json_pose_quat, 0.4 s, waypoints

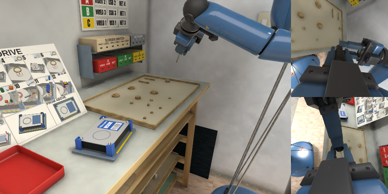R 447 -28 245, 33 64 -69, 91 -1 42, 27. L 441 2 258, 27 -76 -58, -32 -64 70, 30. Base. Camera 300 830 360, 31 -88 -36, -94 -34 2
{"right": {"position": [0.447, -0.028, 0.245], "rotation": [0.092, -0.599, -0.698, -0.381], "gripper": 0.027}, "left": {"position": [0.441, 0.002, 0.258], "rotation": [0.412, 0.886, -0.089, 0.195], "gripper": 0.030}, "base": [0.000, 0.000, 0.000]}

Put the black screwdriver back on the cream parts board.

{"right": {"position": [0.447, -0.028, 0.244], "rotation": [0.092, -0.599, -0.698, -0.382], "gripper": 0.000}, "left": {"position": [0.440, 0.002, 0.259], "gripper": 0.050}}
